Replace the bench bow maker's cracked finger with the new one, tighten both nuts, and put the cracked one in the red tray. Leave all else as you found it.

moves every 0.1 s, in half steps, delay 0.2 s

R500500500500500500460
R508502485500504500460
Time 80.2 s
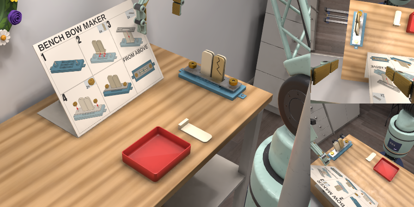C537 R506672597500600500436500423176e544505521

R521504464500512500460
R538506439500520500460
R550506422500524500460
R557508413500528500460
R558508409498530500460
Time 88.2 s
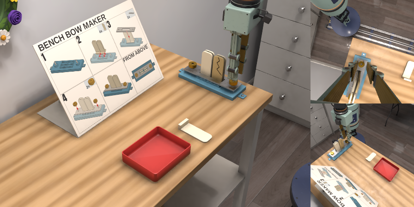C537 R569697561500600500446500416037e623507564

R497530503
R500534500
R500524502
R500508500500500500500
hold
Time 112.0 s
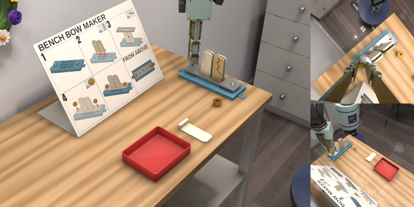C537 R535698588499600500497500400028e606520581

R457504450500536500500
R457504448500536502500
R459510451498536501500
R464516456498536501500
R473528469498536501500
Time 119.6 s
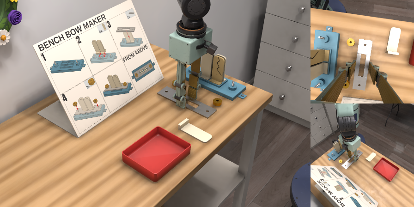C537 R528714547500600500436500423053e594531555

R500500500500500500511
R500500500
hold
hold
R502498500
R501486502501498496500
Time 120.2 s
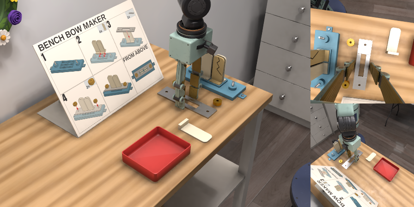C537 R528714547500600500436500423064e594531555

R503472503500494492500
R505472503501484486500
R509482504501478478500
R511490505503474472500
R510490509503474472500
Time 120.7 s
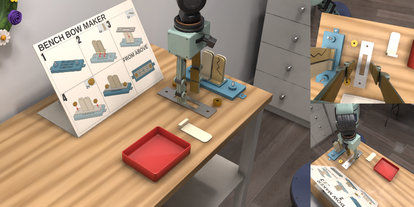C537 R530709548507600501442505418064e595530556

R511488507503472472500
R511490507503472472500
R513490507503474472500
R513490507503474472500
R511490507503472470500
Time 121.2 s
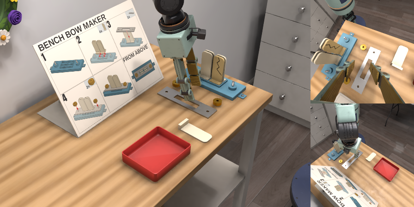C537 R533705549531595508469518407064e587539553

R513490505505472470500
R513490507505474470500
R513490507505474470500
R510490509503472470500
R513490505503472472500
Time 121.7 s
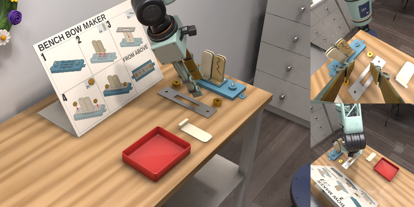C537 R535702551548586519495525403064e580548549

R511488507505472472500
R513490507505472470500
R511490507505472470500
R511490507505472470500
R513488507505472470500
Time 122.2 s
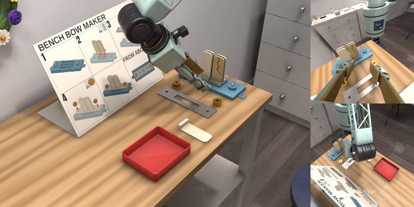C537 R539699553561571536528523407064e573560541

R510490509505472472500
R511488507505472472500
R511488507505472470500
R511490507507472471500
R511490507505472472500
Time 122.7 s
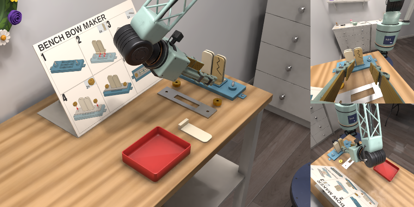C537 R541695555565556551552516416064e571567535

R511490505505472472500
R511488507505472472500
R509490504506476477500
R507492504504482483500
R503498503
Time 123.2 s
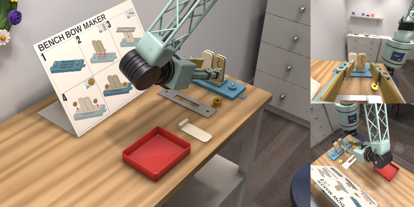C537 R544692557562539568573503432064e570574526

hold
hold
hold
R511508513500500500486
R522518526
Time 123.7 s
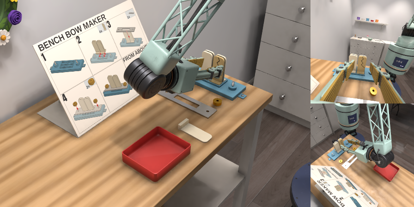C537 R545691557560534572577500436064e570576522

R525518531
R519514523
R514508518
R511504515
R511500513
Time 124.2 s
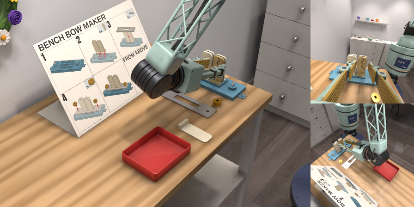C537 R549695563560534573577500436050e570575525

R512500511
R506500508
hold
hold
hold
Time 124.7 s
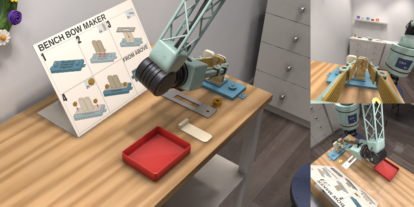C537 R552695566560534572577500436050e570573526

R500500500500500500460
R500500500500500500460
R500500500500500500460
R500500500500500500460
R500500500500500500490
R500500500500500500490
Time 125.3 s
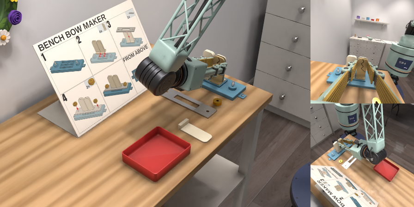C537 R552695566560534572577500436040e570573527

R500500500500500500490
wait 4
R500486498
R497474495
R484474480
R470484464
R465492452495500505500
R465496448487500511500
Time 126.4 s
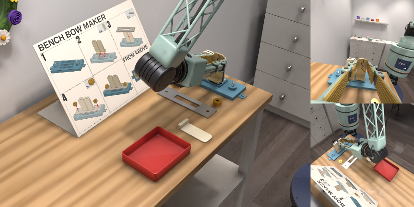C537 R550691563559536572577500436040e571571525

R467498442479500519500
R465504440471500524500
R468504438469500525500
R466504438469502527500
R466504436466502529500
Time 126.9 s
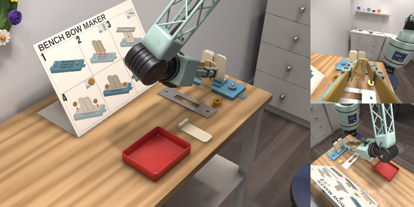C537 R541690550555550567577501436040e575566522

R466504438466502529500
R466502438466502529500
R466504436466500529500
R466502436466500529500
R466502436466502529500
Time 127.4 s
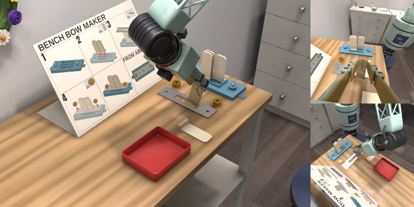C537 R532692532539579548576501435040e586549524

R465502436467502527500
R466502436467500527500
R466502436466500529500
R466502438464502528500
R464502437464502528500
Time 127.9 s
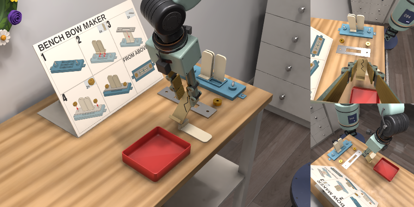C537 R524692517521594527576501435040e593540527

R466504438464500528500
R466502436466500529500
R466500436466500529500
R466500436467500527500
R467500440467500527500
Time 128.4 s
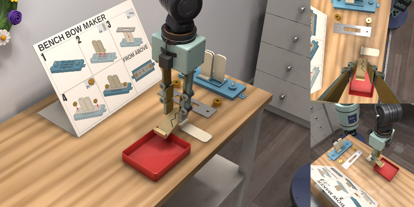C537 R515693501498600500575501434040e600531531

R473502452472500522500
R480500466477502517500
R488500481
R495500495495500505500
hold
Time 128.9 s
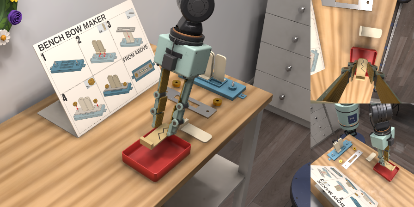C537 R508694486478595476575501433040e603528533

R500500500
hold
hold
hold
R500500498
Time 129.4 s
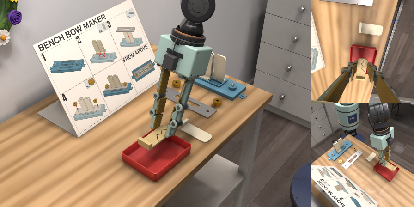C537 R507694486477594475575501434040e603528534

hold
hold
hold
R500526502498500500500
R500554502498500501500
R498578500
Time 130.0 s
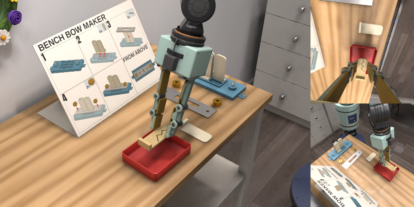C537 R507694486477594475575501434040e603528533

R500576500
R500558500
R500538500
R502514500
hold
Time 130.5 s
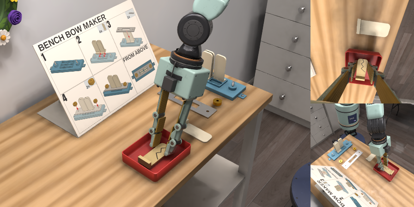C537 R507711486477594474575500434040e594537531

hold
R500502500500500500511
hold
hold
hold
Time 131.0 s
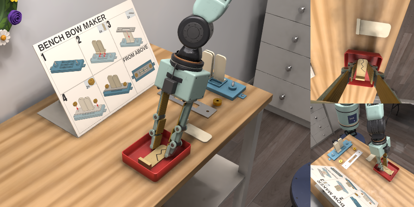C537 R507712486476594474575500434043e593538531

R500498500
R500484500500506500500
R500466500500512500500
R500454500500522500500
R500454500500530500500
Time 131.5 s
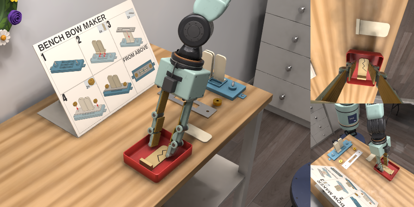C537 R507710486476593474573500431052e594537531

R502460500502532500500
R503468503502530500500
R505474503502530500500
R513480507500530498500
R518486509500530498500
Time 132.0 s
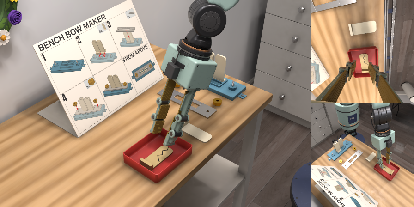C537 R508699486470593481553500415052e602530529

R522492512502528500500
R526496513502528500500
R528500513502528500500
R529502515502528499500
R530502514502530499500
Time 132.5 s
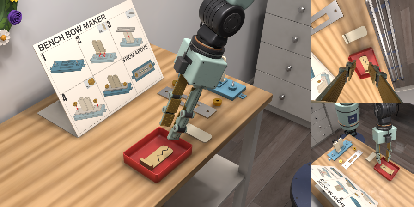C537 R514697489466593490526499404052e609524527

R531502516502530499500
R533504516500532498500
R536504519500534498500
R538504520502538499500
R543504519502538499500
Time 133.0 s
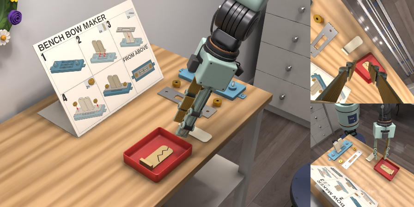C537 R522697493465594498502499400052e613522524

R542504521502540499500
R542504523502540499500
R541506518502540499500
R537510517502540499500
R530518514500540498500
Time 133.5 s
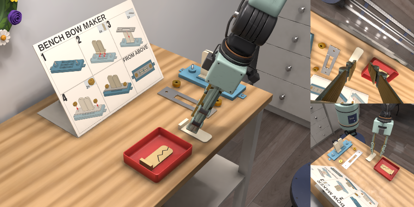C537 R534698499467594512464499407052e618520520

R522526510500540498500
R515528506502534499500
R507528504502528499500
R503518503500518498500
hold
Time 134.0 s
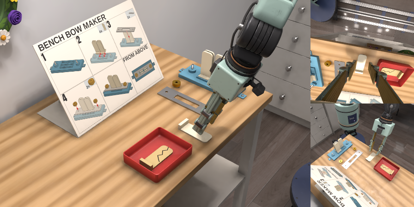C537 R539704501473594521438500422052e616523516

hold
hold
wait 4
R500500502
hold
hold
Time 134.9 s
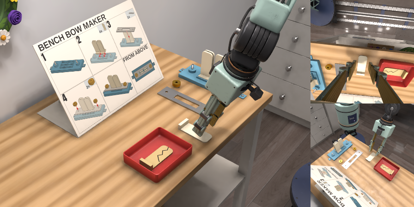C537 R539705502474594523434500425052e614526514

hold
R498518501
R498536501
R498542501
R500530502
R502516500
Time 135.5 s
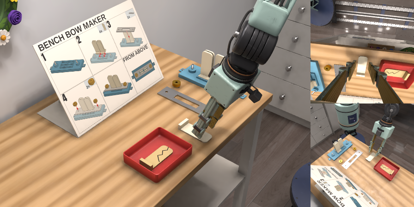C537 R539709502475594523434500425052e612528513

R500508500
hold
hold
R500500500500500500490
R500500500500500500490
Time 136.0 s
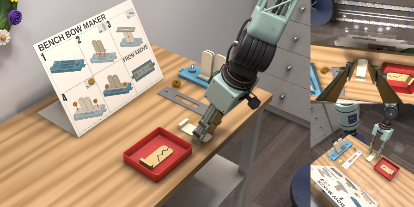C537 R539713502474594523434500425052e610530512

R500500500500500500490
R500502500502500500460
R500500500502500500490
R500502500500500500490
R500502500500500500490
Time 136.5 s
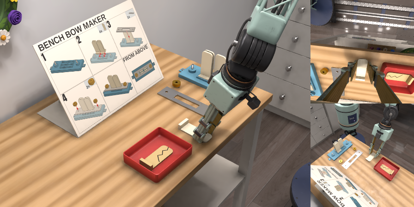C537 R539713502474594523434500425041e610531512

hold
hold
hold
hold
R500482502499496496500
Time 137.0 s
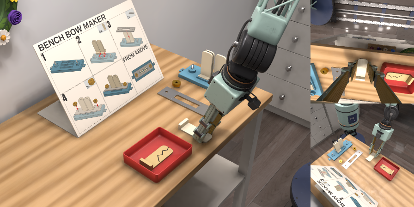C537 R539713502474594523434500425040e610531512

R500466502500492490500
R500458500500488482500
R498464500501486478500
R500464500502484474500
R502462499503480470500
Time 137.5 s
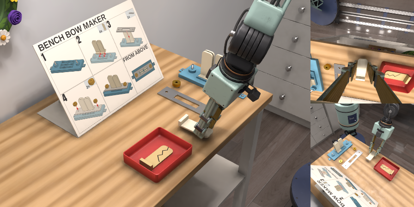C537 R539708502479595522438504422040e611527515

R501464502502478467500
R501468504502478467500
R501472511502478467500
R500476516502478467500
R501480523502478466500
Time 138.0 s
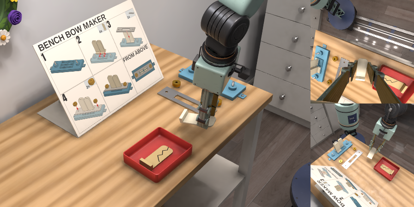C537 R539698503500597522457520412040e609527520

R503484528504478466500
R504488534504478468500
R504490542504478468500
R503492546504478466500
R502496548506478467500
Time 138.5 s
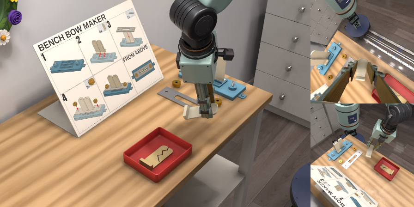C537 R540693509522594526483530406040e601534522

R504498549506478467500
R504500549506478468500
R504500549506476468500
R504498549506476467500
R503500546506476467500
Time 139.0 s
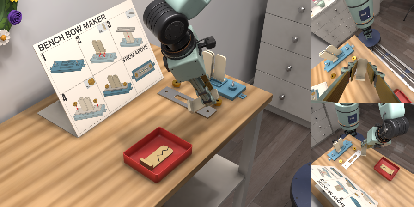C537 R541691521541584534511533406040e590544525

R503500546506478468500
R503500546506478468500
R505498547506476467500
R503498546506476467500
R503498546506476468500
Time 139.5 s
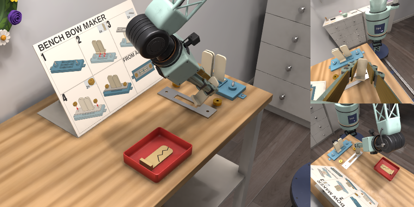C537 R542690533555570546539527412040e581556525

R504498549506476468500
R505500547506474468500
R503500546506474468500
R503500544506474468500
R509502548505478470500
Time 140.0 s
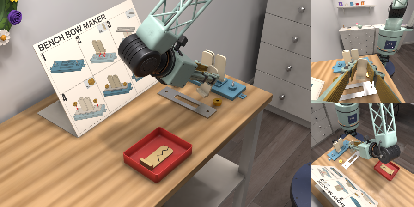C537 R543690547561550561564513425040e573569523

R518506550506482477500
R524510553504486484500
R531514549502492492500
R528514538
hold
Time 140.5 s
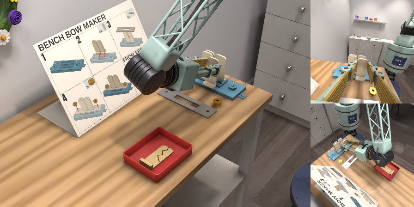C537 R546691558560536571576501435040e570574524

R503502503
hold
hold
R501498502
R505498505
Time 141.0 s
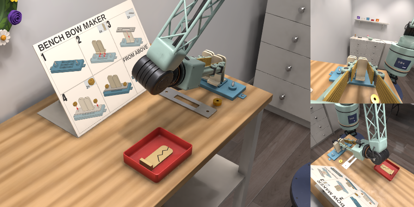C537 R550693563560535572577500436040e571572525

R506500508
R506500510
R506500510
R508500508
R507502506
